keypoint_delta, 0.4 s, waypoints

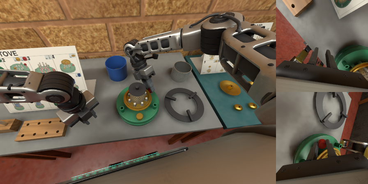R 62 433 321, 40 83 -39, 53 -55 -64, 27. L -192 410 153, 0 100 1, 64 0 77, 26. Base. Head -14 55. Camera 521, 0 82 57, 100 0 0

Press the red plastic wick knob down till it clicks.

R518489491470509512467529520 B500500500
